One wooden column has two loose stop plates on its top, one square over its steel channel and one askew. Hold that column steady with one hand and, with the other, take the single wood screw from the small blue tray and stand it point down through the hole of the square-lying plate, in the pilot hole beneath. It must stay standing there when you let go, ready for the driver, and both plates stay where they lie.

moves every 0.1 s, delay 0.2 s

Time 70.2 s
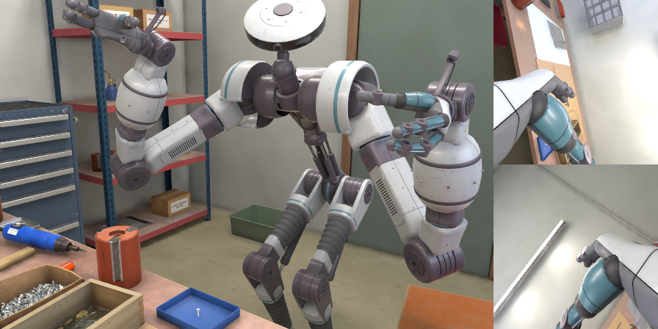C513 R411472512516490402403479486119t521486652i530630654m506630655e395587607 L553520439403492477482461590119t521513652i530370654m506370654e617623513

hold
Li499500500m500502500
Li497500500m500524498
Li494500500m500554482
Li493500499m502565454
Lm503545449
Lm502519465
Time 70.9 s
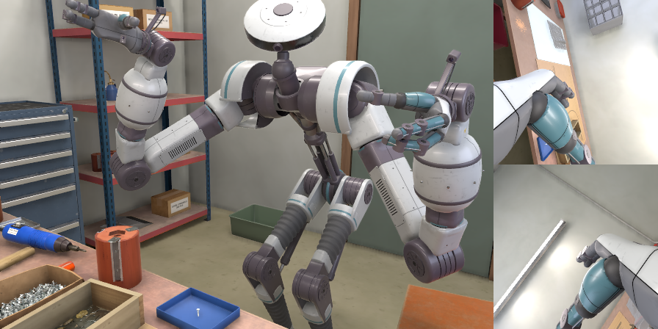C513 R411472512516490402403479486119t521486652i530630654m506630655e395587607 L553521439403492477482461590108t521514652i527370653m505400650e617623513

hold
Lm500502492
Li500501500m500500495
R500503499501499500500t500503501i500497501m500496500 L498501499500503498500t500497501i500504501
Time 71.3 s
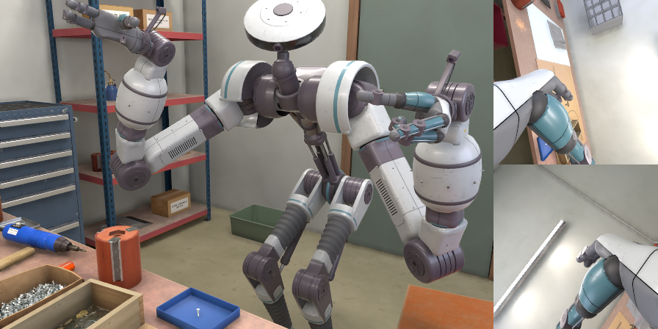C513 R411472512516490402403479486119t521486652i530630654m506630655e395587607 L553521439403492477482461590083t521514652i522374654m508446598e617623513

R499508497502498500500t500504501i500495501m500495500 L494503497499507496500t500493501i499506500
R499515494503497499500t500505501m500495500 L488507493499511493500t500490501i499506499
R498523490504497499500i500497500m500498500 L482511491498515491500t500490500i500505498
R498527488505496499500t500507502i500495501m500497500 L479513489497516489500t500490500
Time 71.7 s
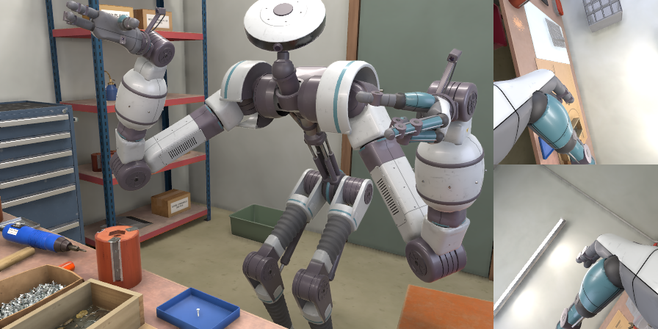C513 R411473512517491402403479485117t521489653i530626655m506627654e395587608 L552521439402495481485462591076t522510653i522383656m508446593e619621513

R497528488505496500500t499500500i500501500m500499500e503512518 L478513489497517489500t500490500i500504499
R497528489505496500500t500499500i500502500e502511519 L477513490497516489500t500490500i500507500
R497529489505496499500e503511517 L477513490496516490500t500491499i500510496
R497528489505495499500 L476513490495516490500t501490493i501510490
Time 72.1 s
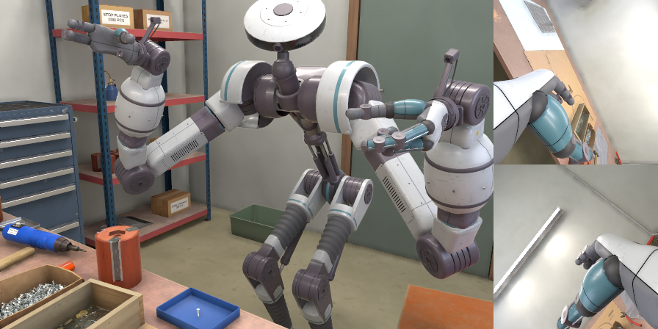C513 R411483507523497403404482478108t521494654i530622655m506624654e397592613 L544527436400509503500466594059t522497653i522389654m508446593e624615508

R497528488505495500500 L476513489495516490500t502488485i502509485
R496528488505496500500 L476513490495516490500t502490483i503508485e500480478
R496528489505496500500 L476513490494516490500t501494487i502509491
R497528489505495500500 L475513490494515491500t500494494i501509497
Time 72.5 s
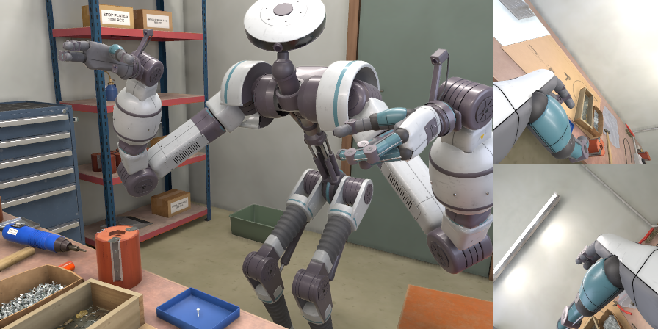C513 R410496503529503404406484471112t521492654i530625655m506624654e398597619 L534533433406524525517470594037t523482646i523404644m508446593e627607500

R497528488505495500500e501504515 L476513490493515491500t500492498i501510500
R497528488505496500500e501503514 L476514491493515491500t500490500i501510500
R496528488505496500500e500502513 L476514491492514492500t500493500i501505500
R496528488505496500500 L475514491492514492500t500494500i501505500
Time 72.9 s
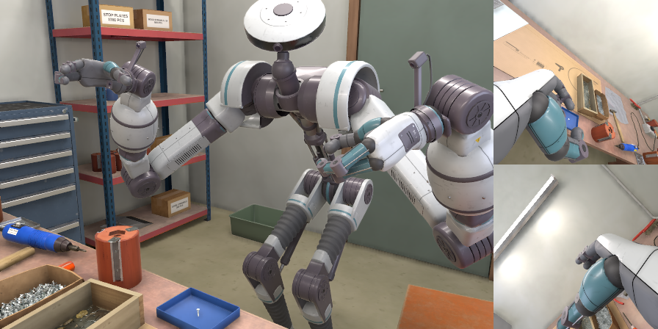C513 R409508498535510407408486464112t521492654i530624655m506624654e399599625 L525539429418539543535475590021t524473633i525415636m508446593e625599490

R497528488505495501500 L475513491491514492500t500493500i500504500
R497527488505495501500 L475513491491514493500t500502500i500501500m500500499
R496528489505495501500 L475514492491514493500t500502499i500504499m500500498
R497528489505496500500 L475514493491514493500t500502500i500501500m501500500
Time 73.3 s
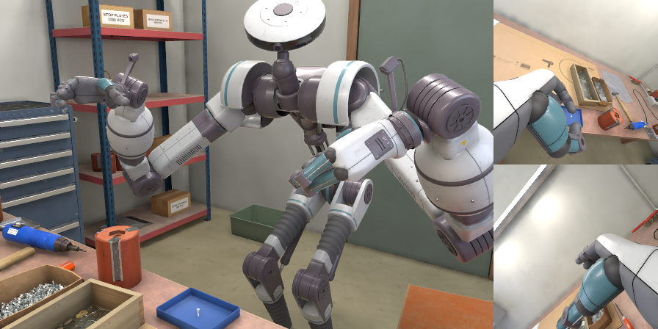C513 R408519493540517410410488458112t521492654i530624655m506624654e399600629 L515546426434553554551479583008t524463634i526423636m508446593e621591482

R497528488504496500500 L476514493490514494500t500496500i500501500m500500501
R497527488504496501500e498497507 L476515492490514495500m500500501
R497528488505495501500e496495507 L476515493489514495500t500498500
R497528489505495501500e496496505 L475515494489513495500t500498499i500503499m500500499
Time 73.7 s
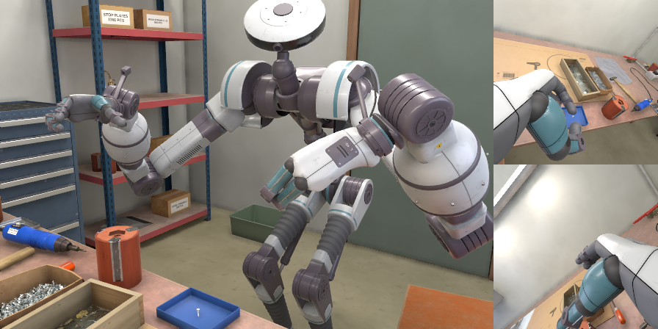C513 R407531488546523414413491451112t521492654i530624655m506624654e399601632 L506552423452566558566484573008t524464634i527425635m509446593e612585474

R497528488505495501500e498498503 L476516494489513496500t500499500i500499500m500499500
R497528488505495502500e498497502 L476516494489513496500t500499500i500501500m500499500
R498528488505495502500e498496501 L477516493488513497500t500498500i500499500m500500501
R498528489505496501500e498497500 L477517494488513497500
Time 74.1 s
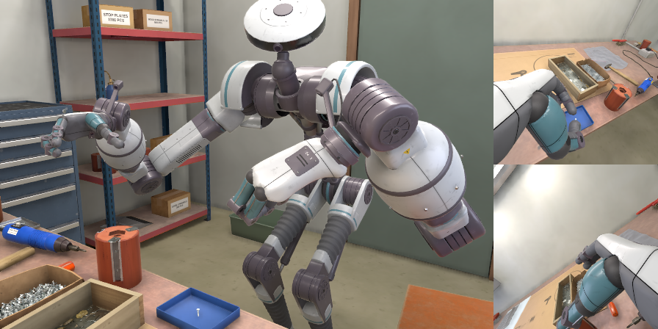C513 R407542484551528419417492445112t521492654i530624655m506624654e398600634 L498558421467576556577488562004t524461633i527426635m509446593e601582469

R499527488505496501500e498498498 L478517495488513498500
R499528488504495502500e498498497 L479517495488513498500
R499528488504495502500e498498497 L479518495488513499500
R499528489505495502500 L479519495488513499500
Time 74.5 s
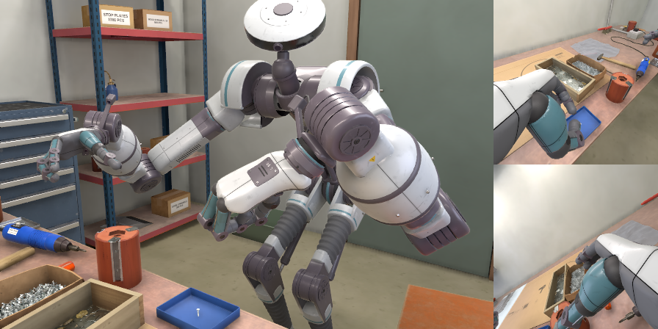C513 R406555479556536425421495439112t521492654i530624655m506624654e397598634 L488566417483587547589493545003t524459633i527425635m509446593e592579466

R501528489505496502500 L480520497488513500500
R502529489505496502500 L482521496488512500500
R503528489504495502500 L483521497489512501500
R503525490504495502500 L484522497489512501500
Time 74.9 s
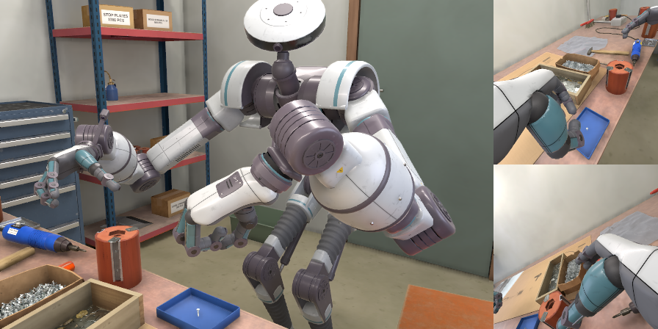C513 R406567474560542432426497433112t521492654i530624655m506624654e397598632 L480574415492594534596498528003t524459633i527425635m509446593e584579465

R503521492505495502500 L486524498488512502500
R503515494504496502500 L490523499488512503500
R502508496502497502500 L494519500488512503500
R501504498501499501500 L497514501491510503500
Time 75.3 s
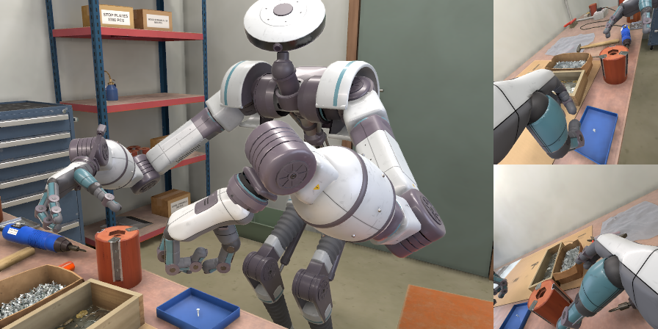C513 R408578470563548439431499428112t521492654i530624655m506624654e397597629 L473584413496598519599502511003t524459633i527425635m509446593e580581465

R500501500 L499509501494507502500
L500505500497503501500
hold
hold
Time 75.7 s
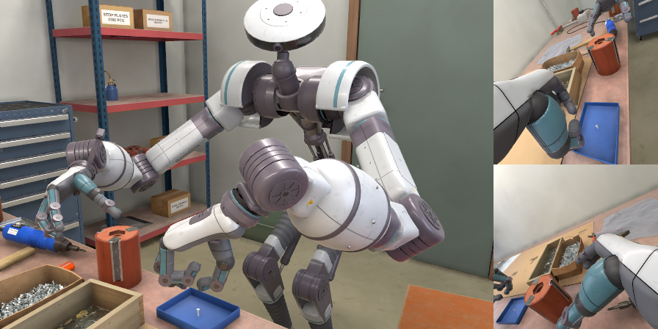C513 R408581469564550442433500426112t521492654i530624655m506624654e397597628 L472590412494600507600507496003t524459633i527425635m509446593e581584467

R502501498t500499500i500501500 L501501501500500500500
R510505491t500502500i500497500m500496500 L501504504
R521509482t500503500m500495500 L502508508
R530515474t500503500m500495500e512511476 L503515513
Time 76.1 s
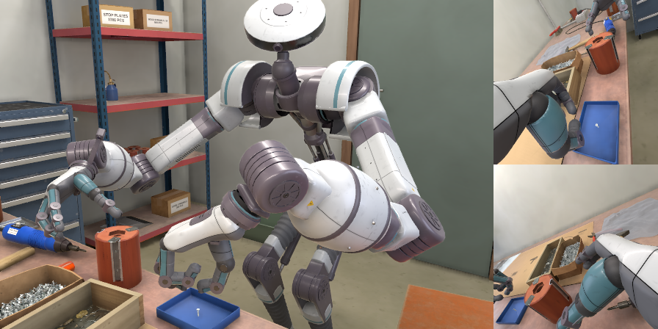C513 R408581469564550442433500426112t521492654i530625655m506624654e397597628 L472591412494600506600507495003t524459633i527425635m509446593e581584467

R535519469t500503499i500497499m500495500 L503521514
R533520470t500503500m500495500 L502524511
R529518474t500504500i500496500m500495500 L501523506
R519513482t500505500i500495500m500495500 L501519503
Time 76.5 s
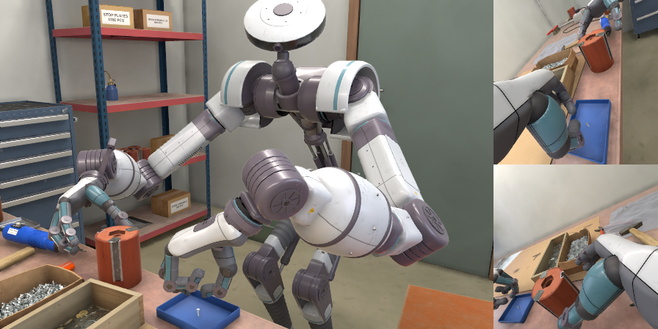C513 R419586460564550442433500426103t521496653i530620655m506618654e402601619 L473596417494600506600507495003t524459633i527425635m509446593e585588470

R512508490i500494500m500495500 L500515501
R505504496t500504500i500495500m500495500 L500510501
Rt500504500i500495500m500495500 L500506501
Rt500504500i500495500m499500500 L500502500
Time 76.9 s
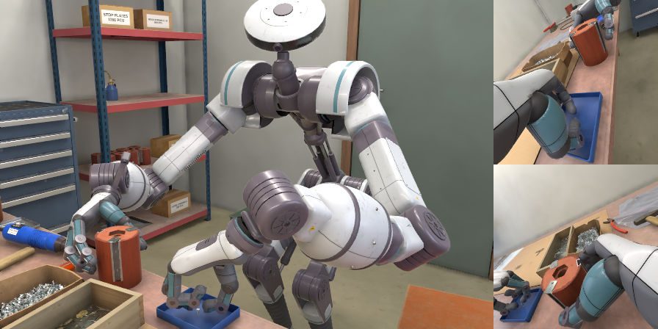C513 R428592452564550442433500426090t521502653i530614655m506611654e407606612 L473605419494600506600507495003t524459633i527425635m509446593e587592472

Rt500504500i500495500m500501500
Rt500504500i500499500
R500500500t500502500i500498500m500499500
Rt500504500i500496500m500497500
Rt500503500 L499501500
Rt500504500m500497500
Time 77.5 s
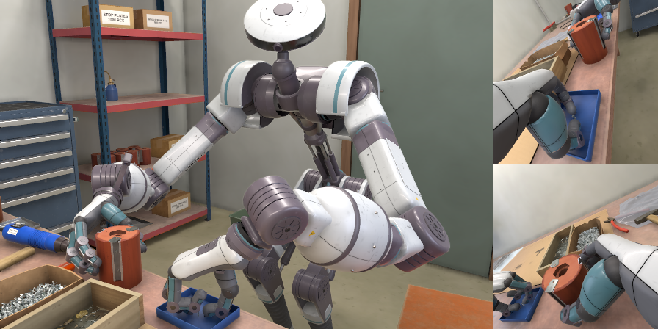C513 R429592452564550442433500426082t522506653i530609654m506609654e408606611 L473606419493600506600507495003t524459633i527425635m509446593e587593473

Rt500505500i500496500
L500500500
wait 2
Lt500497500i500503500
Lt500495500i500504500
Li500505500
Lt500496500i500505500
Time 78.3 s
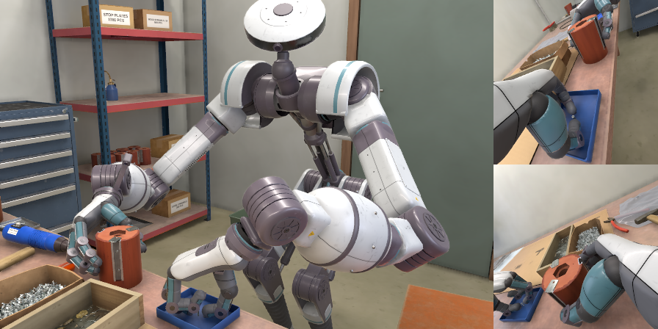C513 R429592452564550442433500426081t521506653i530608654m506608655e408606611 L473606419493600506600507495002t524458633i527426635m509446593e587593473

Lt500497500i500505500
Lt500501500i500501500
Li500499499m500500498
hold
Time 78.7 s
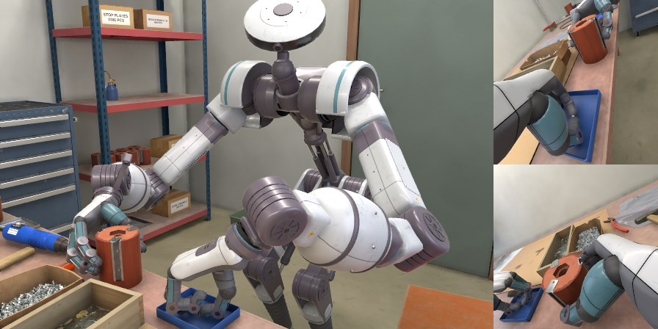C513 R429592452564550442433500426081t521506653i530608654m506608655e408606611 L473606419493600506600507495000t524454633i527431636m509446593e587593473

Lt500499500i500501500m500500498
hold
hold
Lm500500499
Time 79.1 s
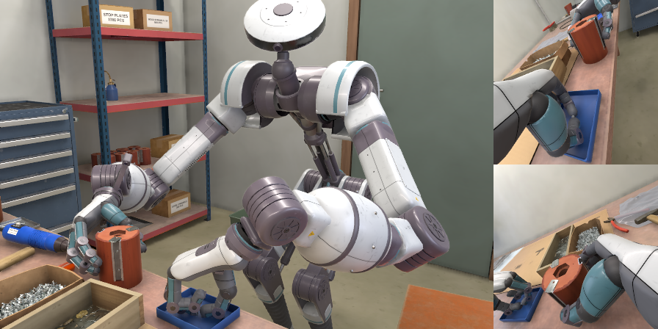C513 R429592452564550442433500426081t521506653i530608654m506608655e408606611 L473606419493600506600507495000t524455633i527431635m509445592e587593473

hold
hold
hold
hold
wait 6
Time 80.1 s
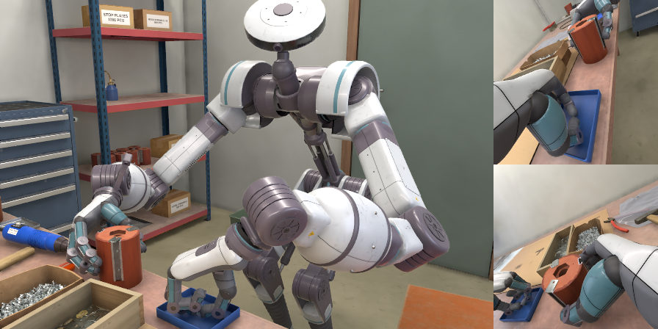C513 R429592452564550442433500426081t521506653i530608654m506608655e408606611 L473606419493600506600507495000t524454634i527431636m509445590e587593473

hold
hold
hold
hold
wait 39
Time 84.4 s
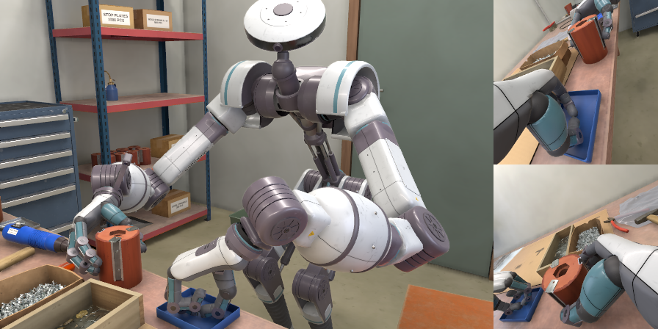C513 R429592452564550442433500426081t522506653i530608654m506608655e408606611 L473606419493600506600507495000t524454634i527431636m509445590e587593473

Rt501505500
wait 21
L500499500
L500493500
L500484501
L499471501
L498460502
L495452505
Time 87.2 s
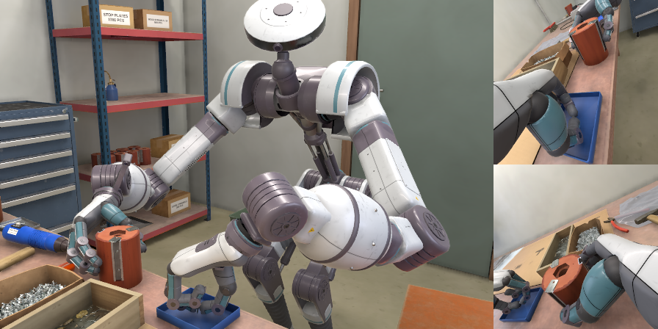C513 R429592452564550442433500426081t522506653i530608654m506608655e408606611 L473603419494600506600507495000t524454634i527431636m509445590e586592472

L491450509
L483453516500498500500
L476458522500496500500
L470468529500495500500
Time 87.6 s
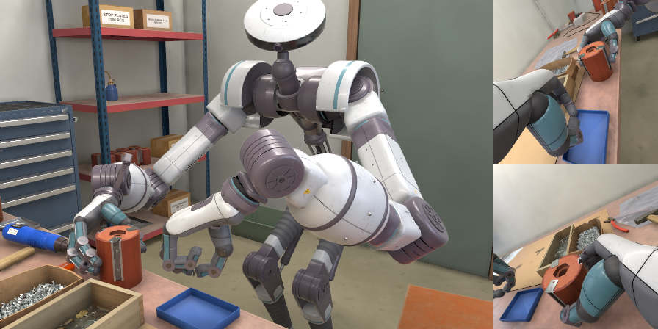C513 R429592452564550442433500426081t522506653i530608654m506608655e408606611 L471585421493600506600507495000t524454634i527431636m509445590e582585468

L466477533500494500500
L462488536500493500500
R500500500 L461495537500493500500
L461501538500493500500
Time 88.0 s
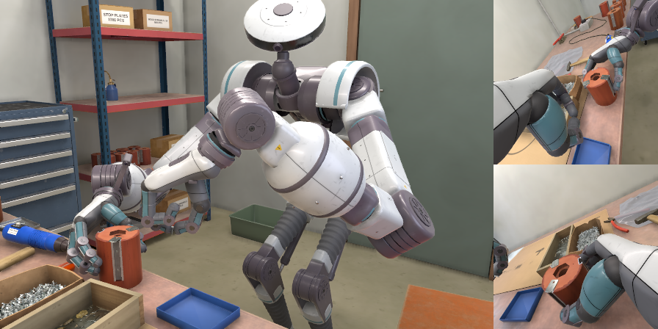C513 R429592452564550442433500426081t522506653i530608654m506608655e408606611 L459571432493600505600507502000t524454634i527431636m509445590e573581466

L462505537500493501500
L467508531500493501500
L475509524500493501500
L484507516500495500500
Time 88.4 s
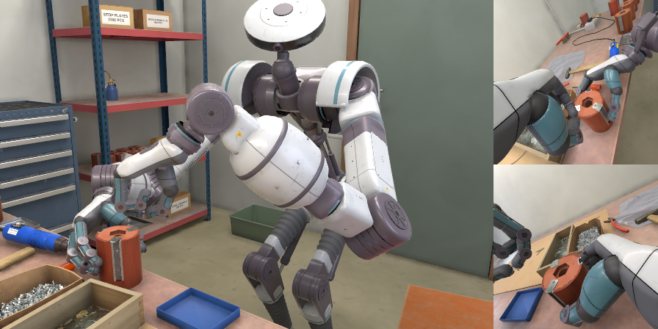C513 R429592452564550442433500426081t522506653i530608654m506608655e408606611 L443571447493600504599506512000t524454634i527431636m509445590e562584468

L490506510500497500500
hold
hold
hold
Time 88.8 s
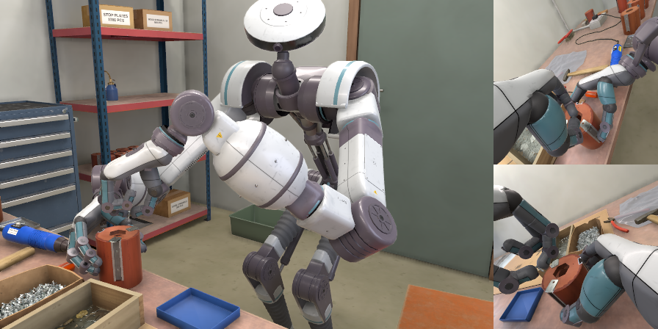C513 R429592452564550442433500426081t522506653i530608654m506608655e408606611 L435574454493600504598506520000t524454634i527431636m509445590e556586470

L500500500
L500500500500499500500
L500502500500495498500
L501504500501490496500
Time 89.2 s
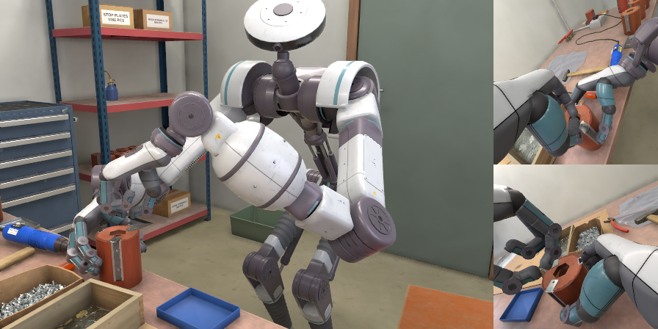C513 R429592452564550442433500426081t522506653i530608654m506608655e408606611 L434574455492600504598507520000t524454634i527431636m509445590e556586470

L501506501501486494500
L502508501501484493500
L501508501501483492500
L500507500501483492500
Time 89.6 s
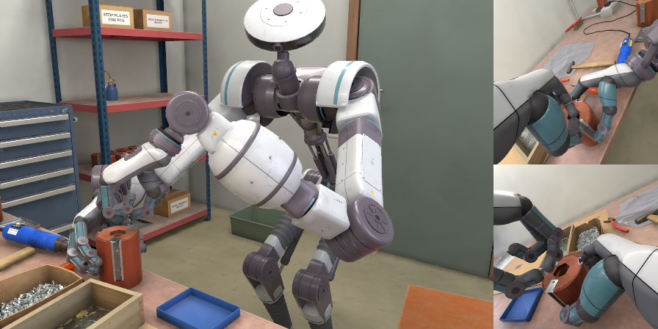C513 R429592452564550442433500426081t522506653i530608654m506608655e408606611 L435576455498600504594501535000t524454634i527431636m509445590e555586470

L499505500501487494500
L499503500501492496500
L500501500501496498500
hold
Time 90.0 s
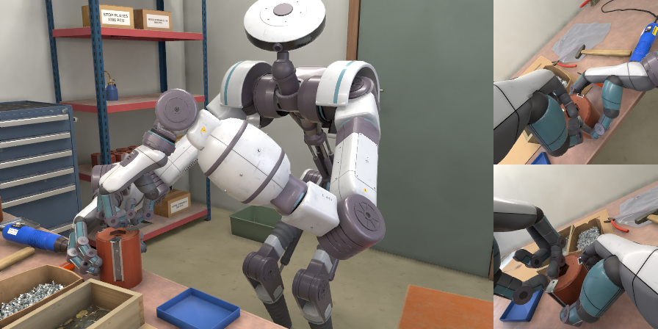C513 R429592452564550442433500426081t522506653i530608654m506608655e408606611 L436578455506600507584492554000t524454634i527431636m509445590e551585470

hold
L500501500499500499500
L500502500
L500502500
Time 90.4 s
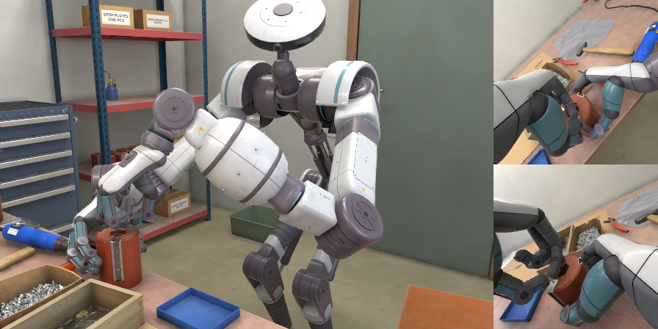C513 R429592452564550442433500426081t522506653i530608654m506608655e408606611 L436579455507599507583490555000t524454634i527431636m509445590e549585471

L500502500
L500502500499500500500
hold
hold
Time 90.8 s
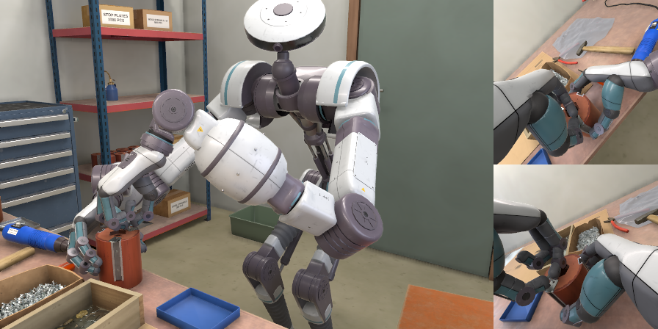C513 R429592452564550442433500426081t522506653i530608654m506608655e408606611 L436579455508599507583490556000t524454634i527431636m509445590e549585471

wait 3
Lt500501500i500499500
hold
Lt500502500i500498500
Lt500502500
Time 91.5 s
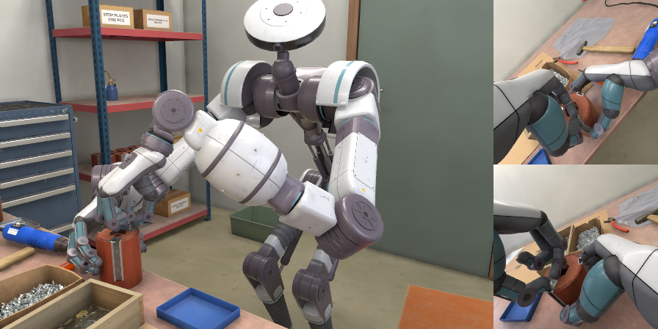C513 R429592452564550442433500426081t522506653i530608654m506608655e408606611 L436580455508600506583490556000t524455634i527431636m509445590e550585471

Lt500501500i499497500m500500501
Lm500500502
Li500499500
Lt500499500
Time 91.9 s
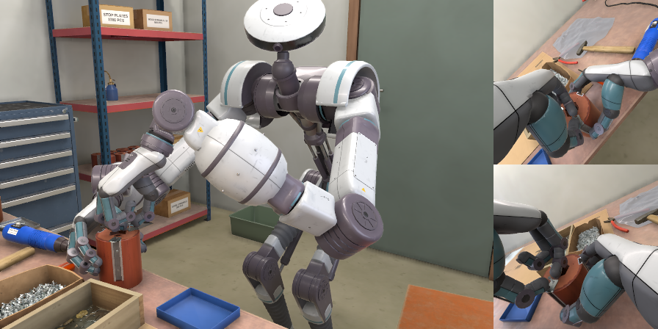C513 R429592452564550442433500426081t522506653i530608654m506608655e408606611 L436580455508600506583490556000t524457634i527428636m509446591e550585471

Lm500500501
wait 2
Rt500503500i500498500m500499500 L500498500t500503500i499497500
Rt500501500i500499500m500499500 L500495500
Rt500499500i500501500m500501500 L500490500
L501486499
Rt500499500i500502500m500502500 L502481498
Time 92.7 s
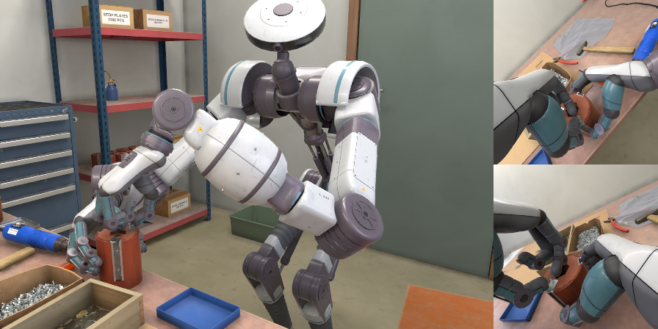C513 R429592452564550442433500426082t522506653i530608654m506608655e408606611 L436579455508600506583490556002t524458634i527425636m509446593e549584470

R499499501t500499500m500502500 L503477497
R495496504t500495500i500505500m500505500 L506475495
R490492509t500493500i500508500m500508500 L510476492
R484485516t500491500i500510500m500510500 L513478489
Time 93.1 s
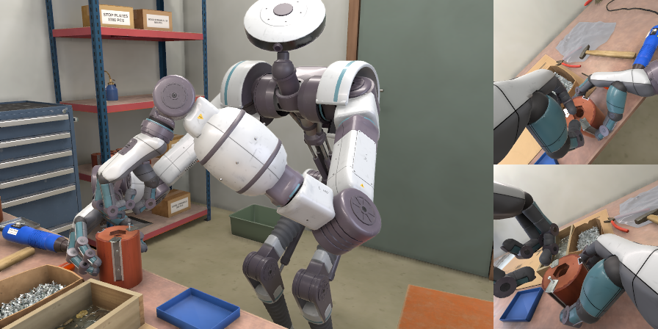C513 R429592452564550442433500426085t522504653i530610654m506610655e408606611 L436571454508600506583491556003t524459634i526425636m509446593e547580469

R478479521t500492500i500509500m500509500e482485518 L516480487e514481488
R475474522m500506500 L517483486e521477485
R477474521 L518483485e520480487
R482477518 L516487487
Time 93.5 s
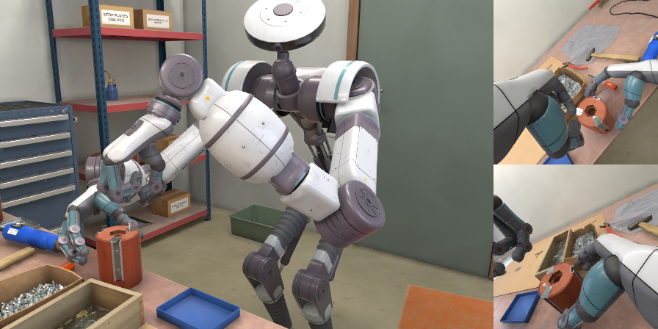C513 R423587457564550441433500426106t521494653i530621654m506620655e404603616 L441562450508600506583490556003t524459634i526425636m509446593e550575465

R485481514 L512491490
R490486509 L508495493
R494492505 L505497495
R498497502
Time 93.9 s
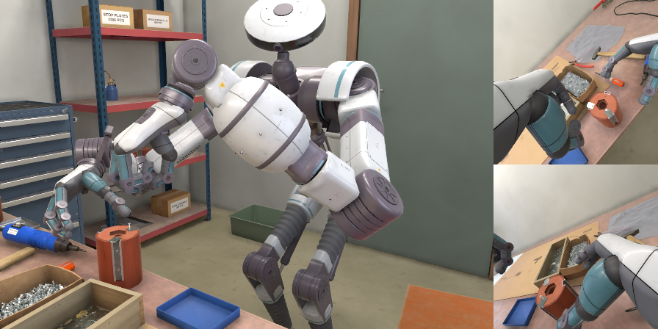C513 R414577465564550441433500426111t521492653i530623654m506623655e398597622 L448557445508600506582490556003t524459634i526425636m509446593e556569462

L501500499
R500500500
hold
hold
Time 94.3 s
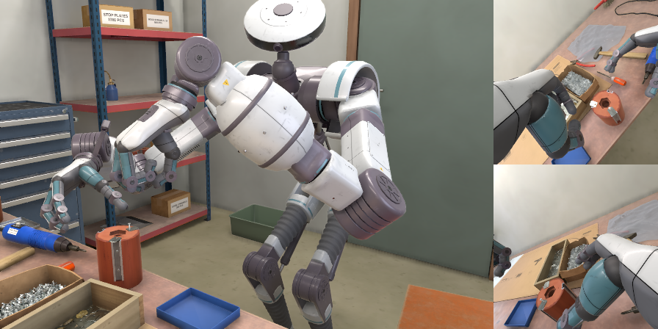C513 R413575466564550442433500426111t521492653i530623654m506623655e397596623 L449556444508600506582490556003t524459634i526425636m509446593e557569461

hold
hold
hold
hold
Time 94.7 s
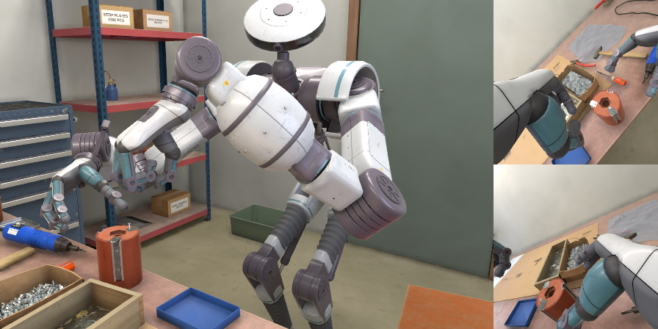C513 R413575466564550442433500426111t521492653i530623654m506623655e397596623 L449556444508600506582490556003t524459634i526425636m509446593e557569461

hold
hold
hold
hold
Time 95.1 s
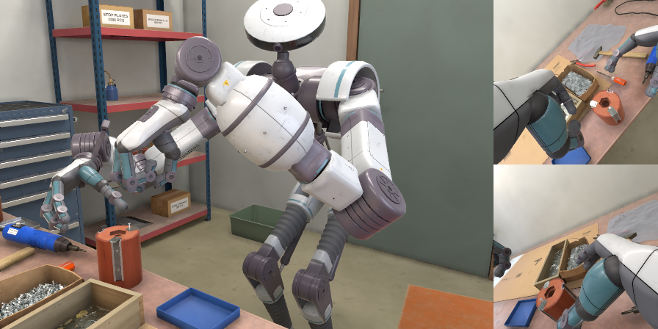C513 R413575466564550442433500426111t521492653i530623654m506623655e397596623 L449556444508600506582490556003t524459634i526425636m509446593e557569461

done
